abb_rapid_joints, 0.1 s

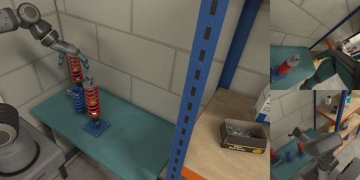R joints 29 -33 32 123 -15 66 61, 348 -8 381, 1 0 -100, 56 -83 0, 81, tips 13 -10 103, 18 89 104, 4 89 106. Torso joints 519. Base. Camera -43 -564 785, 64 46 -62, 59 -81 1
MoveAbsJ [29.2,-33.2,32.3,122.6,-14.7,65.8,61.5], vmax, fine, tool0;
g_MoveTo 80.6;
Set_thumb [12.6,-10.4,103.3];
Set_index [18.1,88.8,104.4];
Set_middle [3.6,89.2,105.5];
Set_torso [519.4];
Set_base [0.0,0.0,0.0];

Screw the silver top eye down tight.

MoveAbsJ [24.5,-37.5,28.1,124.4,-14.5,69.2,60.1], vmax, fine, tool0;
Set_thumb [12.7,-10.3,103.4];
Set_index [18.1,88.7,104.7];
Set_middle [3.7,89.5,105.5];
